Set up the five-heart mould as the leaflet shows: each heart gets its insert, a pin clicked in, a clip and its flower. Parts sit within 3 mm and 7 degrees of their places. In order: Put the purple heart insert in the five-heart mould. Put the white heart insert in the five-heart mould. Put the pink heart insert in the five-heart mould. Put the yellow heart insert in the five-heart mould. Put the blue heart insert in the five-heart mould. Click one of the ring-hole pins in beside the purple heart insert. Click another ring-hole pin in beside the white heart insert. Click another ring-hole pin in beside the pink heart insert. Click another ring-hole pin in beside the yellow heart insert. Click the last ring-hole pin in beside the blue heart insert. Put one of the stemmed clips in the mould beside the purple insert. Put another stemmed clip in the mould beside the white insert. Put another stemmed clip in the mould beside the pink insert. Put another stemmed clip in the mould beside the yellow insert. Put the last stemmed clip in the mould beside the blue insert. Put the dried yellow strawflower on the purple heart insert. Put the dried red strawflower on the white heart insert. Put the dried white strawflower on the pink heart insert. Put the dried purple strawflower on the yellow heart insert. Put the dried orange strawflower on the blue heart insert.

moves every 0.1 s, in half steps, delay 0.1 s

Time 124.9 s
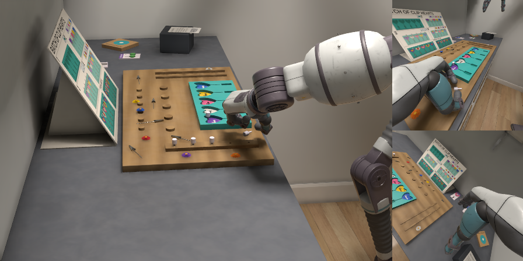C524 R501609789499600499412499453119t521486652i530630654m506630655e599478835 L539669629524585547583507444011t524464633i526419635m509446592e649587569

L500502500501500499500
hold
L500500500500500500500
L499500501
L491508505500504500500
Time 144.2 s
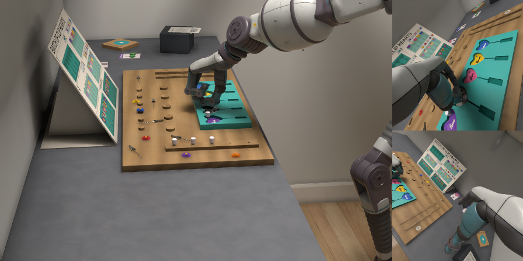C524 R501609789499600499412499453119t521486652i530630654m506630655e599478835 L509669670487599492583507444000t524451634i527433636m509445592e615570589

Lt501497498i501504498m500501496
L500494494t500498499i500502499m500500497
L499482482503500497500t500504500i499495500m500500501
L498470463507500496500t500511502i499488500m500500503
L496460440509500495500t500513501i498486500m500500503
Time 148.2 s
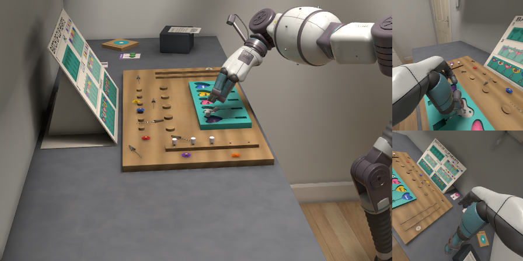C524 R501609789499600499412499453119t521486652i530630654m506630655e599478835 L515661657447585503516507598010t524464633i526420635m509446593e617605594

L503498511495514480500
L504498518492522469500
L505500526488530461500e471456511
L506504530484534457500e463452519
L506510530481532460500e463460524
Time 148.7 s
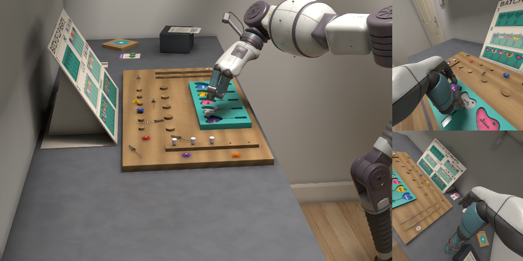C524 R501609789499600500412499453119t521486652i530630654m506630655e599478835 L517661662471596504537508592010t524463633i526420635m509446593e611596596

L503516527483528467500
L502518520487522474500
L503512511492514483500
L503506506495506491500
hold
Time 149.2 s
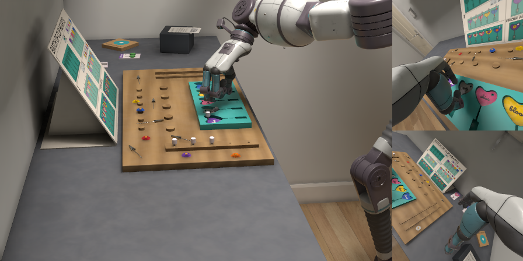C524 R501609790500600499412499453119t521486652i530630654m506630655e599478835 L519665667495600495557507582010t524463633i526420635m509446593e605592601

hold
hold
L499508501
L497518503
L497524503
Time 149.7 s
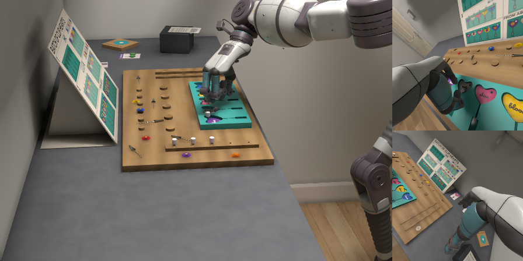C524 R501609789499600499412499453119t521486652i530630654m506630655e599478835 L519667668496600494557507582010t524463633i526420635m509446593e604592602

L497524503501500501500
L499520501e500506503
L500514500
hold
hold
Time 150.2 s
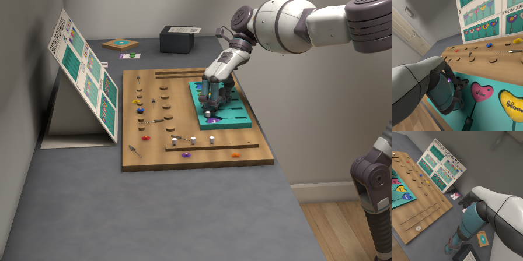C524 R501609789499600499412499453119t521486652i530630654m506630655e599478835 L518672668496600495557507582010t524463633i526420635m509446593e604595603

L500500500
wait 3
L500502500
L500504500
hold
hold
Lt500498500i500504500
Lt500497500i501505500
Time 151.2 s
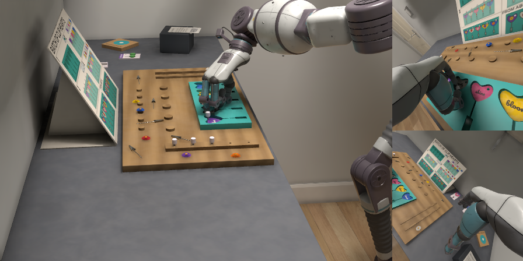C524 R501609789499600499412499453119t521486652i530630654m506630655e599478835 L518672668496600495557507582009t524463633i526420635m509446593e604595603

Li501505500
Lt500497500i501505500
Lt500497500i500505500
Lt500497500i500505500
Lt500497500i500505500
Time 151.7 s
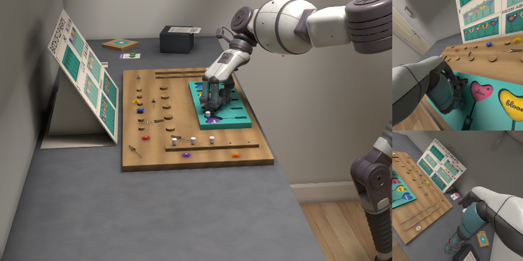C524 R501609789499600499412499453119t521486652i530630654m506630655e599478835 L518672668496600495557507582002t524460633i527428636m509446593e604596603

Lt500496500i500500499
Lt500496500i500499499
Lt501500500i500502499
Lt501499499i501505499m500500498
Lt500498499i501507498m500501496
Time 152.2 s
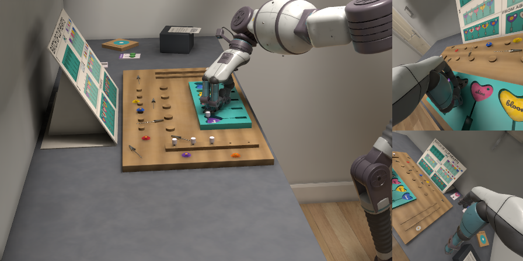C524 R501609789499600499412499453119t521486652i530630654m506630655e599478835 L518672668496600495557507582000t524456633i527429635m509446593e604596603

L500504500
L501504501i501505498m500500496
Lt501496498m500500496
Lm500500496
Lm500500496
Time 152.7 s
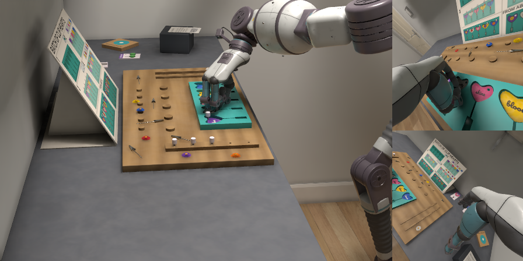C524 R501609789499600499412499453119t521486652i530630654m506630655e599478835 L518672668496600495557507582000t524457633i527431636m509446587e604596603

hold
Lm500500496
L501498501
L501490501
L500480497500504500500m500499498
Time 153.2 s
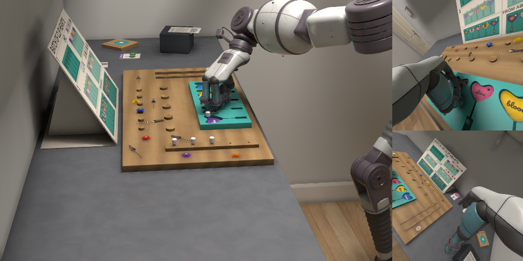C524 R501609789499600499412499453119t521486652i530630654m506630655e599478835 L518672668496600495557507582000t525457633i527431636m509446581e604596603

L497470491500514500500
L495466477500530500500t499498500i500503499m500498499
L491466464500544500500m500499499e543454443
L495478472500532500500t499501502i499500502m500501514e534466457
L497490489501512501500t500497501i500499501e515486481
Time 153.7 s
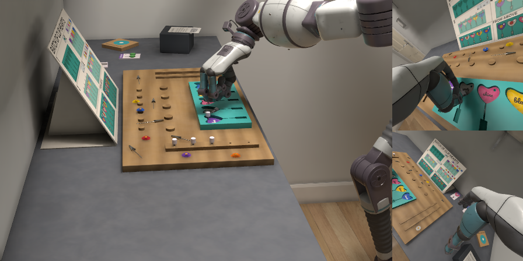C524 R501609790499600499412499453119t521486652i530630654m506630655e599478835 L517665664495600495573507568000t524453632i528436634m509444579e610589596

Lt500496501
L497500500t500495500
Lt500500499i500502499
Lt500500499i500503499m500500497
hold
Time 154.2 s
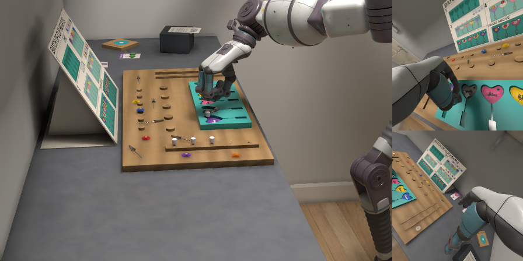C524 R501609790500600499412499453119t521486652i530630654m506630655e599478835 L517664662494600495576507564000t524451633i528434636m509446593e612587593

L500500500500506500500i500501499
L500500503500516500500t500503500i499496500m500500501
L500500506501534499500t500506500i499491500m500500503
L501500507503550497500i499491500e532480467
L501500507503562497500
